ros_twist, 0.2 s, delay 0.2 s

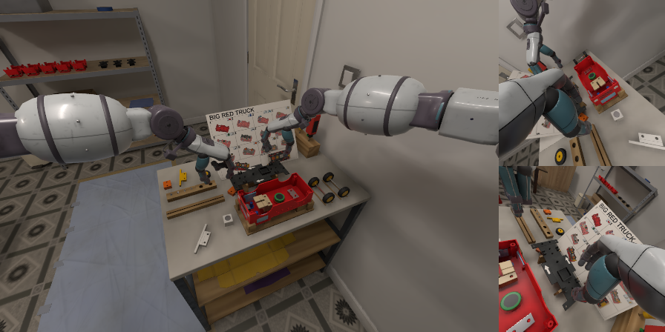R 849 -95 182, -1 -1 -100, 55 84 -1, 56, tips 21 20 153, 34 96 154, 9 96 154. L 685 120 185, 1 0 -100, -35 94 0, 34, tips 21 -21 153, 21 -95 155, 9 -54 92. Base. Camera 194 1 662, 76 2 -66, 2 -100 0

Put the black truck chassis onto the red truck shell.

right_twist: {linear: {x: -0.004, y: 0.062, z: -0.073}, angular: {x: 0.00, y: 0.00, z: -0.79}}
right_gripper: {position: 0.056}
right_thumb: {thumb_x: 0.000, thumb_y: 0.000, thumb_z: 0.000}
right_index: {index_x: 0.000, index_y: 0.000, index_z: 0.000}
right_middle: {middle_x: 0.000, middle_y: 0.000, middle_z: 0.000}
left_twist: {linear: {x: -0.012, y: 0.067, z: -0.054}, angular: {x: -0.02, y: 0.00, z: -0.42}}
left_gripper: {position: 0.034}
left_thumb: {thumb_x: 0.000, thumb_y: 0.000, thumb_z: 0.000}
left_index: {index_x: 0.000, index_y: 0.000, index_z: 0.000}
left_middle: {middle_x: 0.000, middle_y: 0.000, middle_z: 0.000}
cmd_vel: {linear: {x: 0.000, y: 0.000}, angular: {z: 0.00}}
